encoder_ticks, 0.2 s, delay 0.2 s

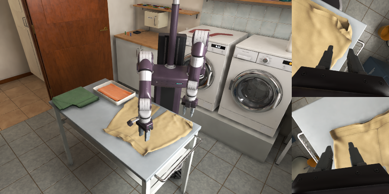R joints -6 70 -9 69 0 50 -129, 593 -134 923, 0 0 -100, -71 -71 0, 43. L joints -11 35 8 131 -1 6 -10, 342 134 926, -1 0 -100, 38 93 0, 39. Torso joints 770. Base. Camera 1431 -49 1727, -84 -8 -54, -11 99 2
1981,2840,1949,2834,2049,2617,579,43,1922,2447,2139,3542,2032,2114,1938,39,770,0,0,2048

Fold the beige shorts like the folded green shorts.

1978,2900,1951,2772,2050,2615,560,43,1886,2502,2162,3517,2066,2065,2125,39,770,0,0,2048
